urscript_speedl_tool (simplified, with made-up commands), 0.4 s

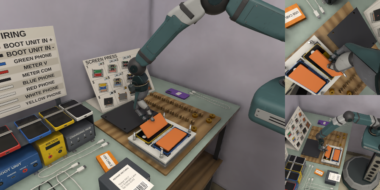R 40 468 675, 60 67 -44, -48 74 47, 0, tips 15 40 124, 24 55 126, 6 55 125. Base. Camera 563, 0 46 89, 100 -1 0

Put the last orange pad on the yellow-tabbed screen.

speedl(in_tool([0.000, 0.000, 0.000, 0.00, -0.01, 0.01]), a=5)
rq_move(246)
set_thumb([-0.003, -0.033, 0.010])
set_index([0.005, 0.022, 0.006])
set_middle([0.002, 0.017, 0.005])
set_base([0.000, 0.000, 0.000])
